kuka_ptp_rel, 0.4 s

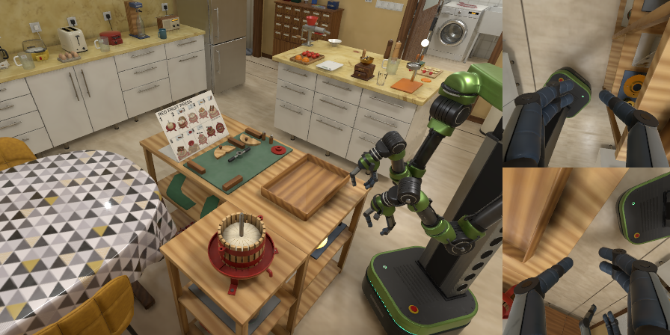R joints -14 10 140 -18 -107 -162, 469 -159 933, 11 5 -99, -96 26 -9, 38, tips 0 -28 145, 12 26 147, -12 27 147. L joints -16 19 120 23 -108 154, 508 59 892, -4 6 -100, 57 -82 -7, 37, tips 0 28 145, 12 -26 147, -12 -26 147. Torso joints 490. Base. Camera 1232 788 1844, -20 -77 -60, -97 24 2

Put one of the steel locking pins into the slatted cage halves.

R: PTP_REL {A1 0.07, A2 0.05, A3 -0.17, A4 0.08, A5 0.08, A6 0.01}
R: GRIP(37.7)
L: PTP_REL {A1 0.01, A2 0.07, A3 -0.20, A4 0.00, A5 0.07, A6 -0.04}
L: GRIP(37.3)
SET_base({forward -55.1, left -27.9, turn_left -0.70})
